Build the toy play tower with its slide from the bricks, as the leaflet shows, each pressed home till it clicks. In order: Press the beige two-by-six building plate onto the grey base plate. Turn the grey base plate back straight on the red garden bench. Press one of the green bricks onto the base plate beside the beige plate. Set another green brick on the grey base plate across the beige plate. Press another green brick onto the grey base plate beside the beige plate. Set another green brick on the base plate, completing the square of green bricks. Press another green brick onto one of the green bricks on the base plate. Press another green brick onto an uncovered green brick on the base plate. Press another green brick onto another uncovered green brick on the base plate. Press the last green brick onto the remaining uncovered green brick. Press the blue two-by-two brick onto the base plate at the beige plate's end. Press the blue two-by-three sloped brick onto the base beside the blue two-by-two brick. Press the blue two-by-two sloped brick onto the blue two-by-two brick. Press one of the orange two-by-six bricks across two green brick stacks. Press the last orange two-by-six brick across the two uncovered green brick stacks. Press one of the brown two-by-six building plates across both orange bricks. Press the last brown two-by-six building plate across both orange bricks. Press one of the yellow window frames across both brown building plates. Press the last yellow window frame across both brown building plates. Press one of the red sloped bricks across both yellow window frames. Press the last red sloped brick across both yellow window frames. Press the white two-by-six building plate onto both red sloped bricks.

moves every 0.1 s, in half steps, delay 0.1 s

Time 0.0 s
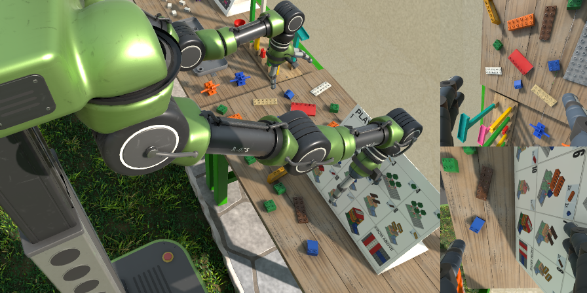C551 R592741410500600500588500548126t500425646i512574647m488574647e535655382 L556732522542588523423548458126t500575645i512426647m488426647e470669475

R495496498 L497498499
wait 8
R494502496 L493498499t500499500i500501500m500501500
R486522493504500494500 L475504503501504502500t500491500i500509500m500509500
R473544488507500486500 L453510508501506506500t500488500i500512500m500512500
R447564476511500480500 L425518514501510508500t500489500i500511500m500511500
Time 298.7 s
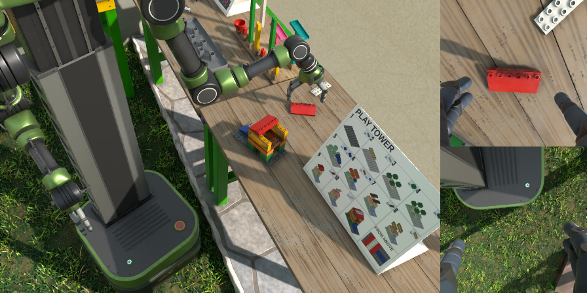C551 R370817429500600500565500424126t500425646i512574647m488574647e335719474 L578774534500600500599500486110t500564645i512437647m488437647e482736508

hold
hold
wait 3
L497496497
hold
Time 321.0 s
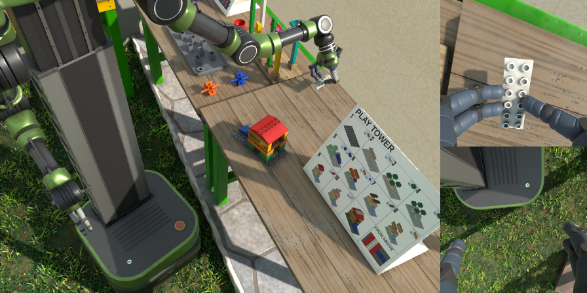C551 R371817429500600500565500424126t500425646i512574647m488574647e335719474 L597776559500600500563500422021t500519629i512481631m488481631e510716530

L422438399500498500500
L414446387
L412450384498498501500
L411450385
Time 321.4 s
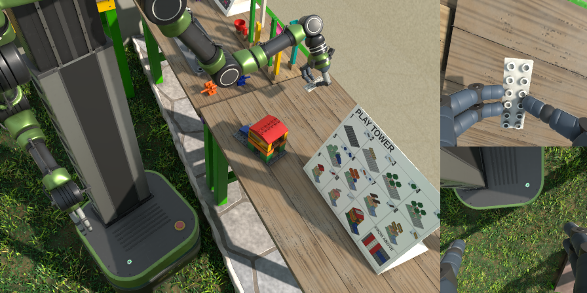C551 R370817429500600500565500424126t500425646i512574647m488574647e335719474 L582765540501600501564500423021t500519629i512481631m488481631e495730517

L411452386
L413452386499498503500
L412454384
L410462383498498501500
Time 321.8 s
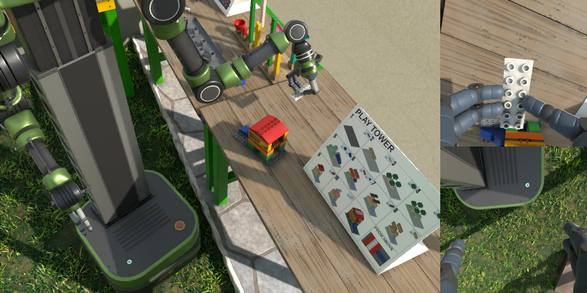C551 R370817429500600500565500424126t500425646i512574647m488574647e335719473 L566756520500600501565500424021t500519629i512481631m488481631e481736507

L409470381
L408482379498498501500
L411492380
L419498394
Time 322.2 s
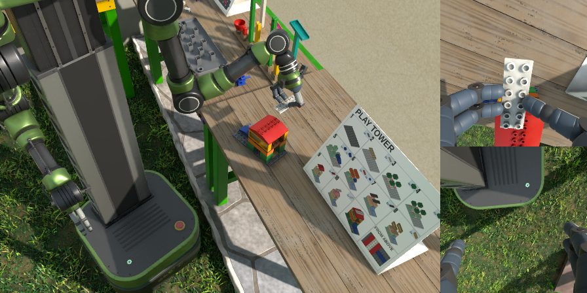C551 R370817429500600500565500424126t500425646i512574647m488574647e335719474 L550752499501600500565500424021t500519629i512481631m488481631e464740500

L431502410
L449506435
L464510455
L482508475
